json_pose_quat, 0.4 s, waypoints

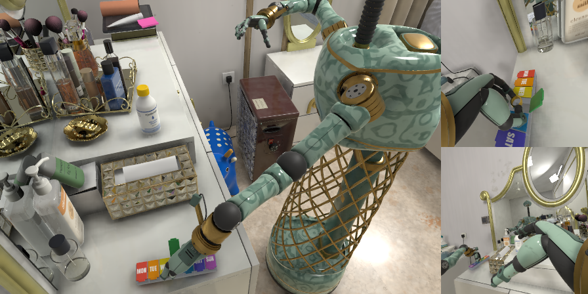R 341 -90 1208, -8 91 -41, 87 27 42, 81, tips 13 -10 103, 18 89 104, 3 90 105. L 486 516 935, 28 -20 -94, -56 -83 0, 9, tips 14 -23 90, 15 -53 92, 5 -37 57. Camera 342 823 1614, 9 -72 -69, -99 -11 -1
{"right": {"position": [0.341, -0.090, 1.208], "rotation": [0.304, -0.404, -0.736, -0.449], "gripper": 0.081, "thumb": [0.013, -0.010, 0.103], "index": [0.018, 0.089, 0.104], "middle": [0.003, 0.090, 0.105]}, "left": {"position": [0.486, 0.516, 0.935], "rotation": [0.054, 0.941, -0.290, 0.167], "gripper": 0.009, "thumb": [0.014, -0.023, 0.090], "index": [0.015, -0.053, 0.092], "middle": [0.005, -0.037, 0.057]}}

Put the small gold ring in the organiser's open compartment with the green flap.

{"right": {"position": [0.342, -0.090, 1.208]}, "left": {"position": [0.486, 0.515, 0.935], "gripper": 0.011, "thumb": [0.014, -0.022, 0.090], "index": [0.015, -0.054, 0.092], "middle": [0.005, -0.037, 0.056]}}
